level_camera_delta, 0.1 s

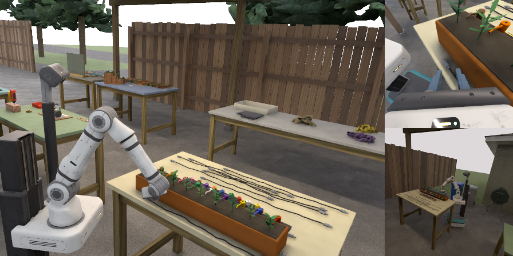R -167 758 1291, -27 65 72, 92 -6 39, 34. Base. Camera 816, 2 29 96, 100 -6 0

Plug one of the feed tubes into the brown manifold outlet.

R494504510500499500497
